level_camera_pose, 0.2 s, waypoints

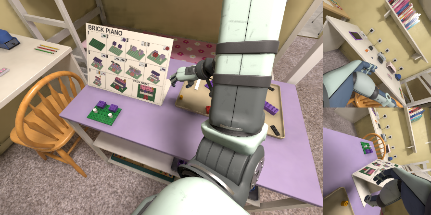R 79 438 442, -7 93 36, -98 -13 15, 41, tips 13 12 105, 20 66 105, 5 67 106, -8 34 55. L -506 332 37, -16 -9 98, 94 -31 12, 81, tips 13 10 103, 18 -89 104, 3 -89 105, -11 -90 102. Base. Head -47 53. Camera 589, 0 80 60, 100 0 0
R520609361493593536402487515041t500500500i500500500m500500500r500500500 L374583259484491598594469512081t500500500i500500500m500500500r500500500 B500500500 E500500

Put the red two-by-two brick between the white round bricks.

R534610359499595530401496512042i500501500 E501500
